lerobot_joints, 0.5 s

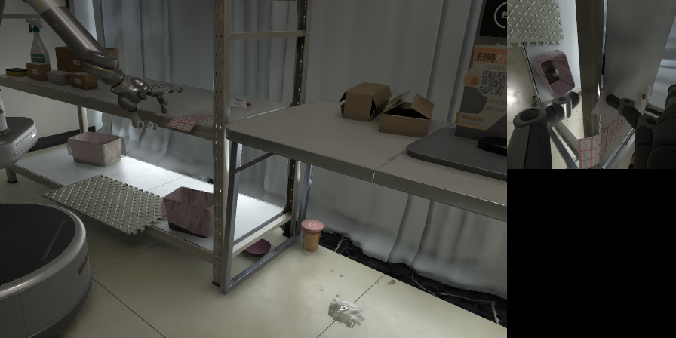R joints -90 30 -79 139 -54 -51 79, 530 238 588, 54 46 -70, 54 45 71, 44, tips 0 -32 175, 30 121 160, 0 35 178, -30 120 160. Torso joints 328. Camera 614 -1237 957, 17 92 -36, 99 -16 3
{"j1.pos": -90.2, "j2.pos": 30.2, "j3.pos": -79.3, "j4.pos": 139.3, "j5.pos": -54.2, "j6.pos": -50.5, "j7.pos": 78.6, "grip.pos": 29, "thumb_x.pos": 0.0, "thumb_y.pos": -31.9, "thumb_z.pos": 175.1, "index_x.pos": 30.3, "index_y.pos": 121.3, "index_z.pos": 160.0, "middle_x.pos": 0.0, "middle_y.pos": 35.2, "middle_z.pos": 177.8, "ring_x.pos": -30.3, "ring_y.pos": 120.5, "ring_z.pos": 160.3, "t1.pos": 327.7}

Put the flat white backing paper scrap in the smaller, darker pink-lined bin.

{"j1.pos": -92.5, "j2.pos": 29.5, "j3.pos": -82.0, "j4.pos": 140.1, "j5.pos": -56.0, "j6.pos": -49.8, "j7.pos": 79.4, "grip.pos": 12, "thumb_x.pos": 0.0, "thumb_y.pos": -26.6, "thumb_z.pos": 174.0, "index_x.pos": 30.3, "index_y.pos": 111.5, "index_z.pos": 167.1, "middle_x.pos": 0.0, "middle_y.pos": 24.4, "middle_z.pos": 176.1, "ring_x.pos": -30.3, "ring_y.pos": 106.9, "ring_z.pos": 170.0, "t1.pos": 327.3}
